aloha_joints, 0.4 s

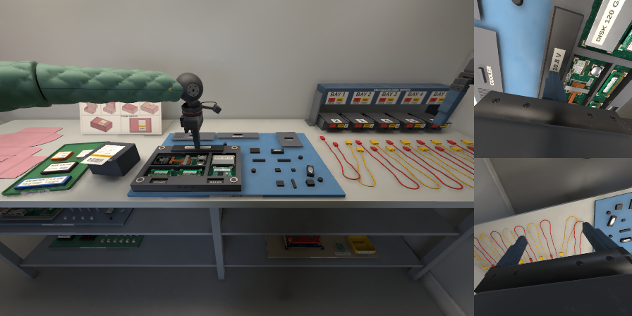R joints 6 111 16 119 -62 98 -148, 526 -511 1102, 0 0 -100, 0 100 0, 110. L joints 112 41 -108 105 -75 83 -29, 752 151 912, -1 0 -100, -100 0 1, 0. Torso joints 477. Head 0 33. Camera 146 -3 1255, 83 0 -56, 0 -100 0
[1.952, 0.714, -1.880, 1.840, -1.307, 1.445, -0.503, 0.00, 0.096, 1.929, 0.278, 2.070, -1.074, 1.708, -2.576, 1.00, 0.477, 0.001, 0.584]

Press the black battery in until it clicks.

[1.951, 0.716, -1.880, 1.844, -1.311, 1.441, -0.501, 0.00, 0.104, 1.926, 0.276, 2.072, -1.074, 1.712, -2.575, 1.00, 0.477, 0.001, 0.584]
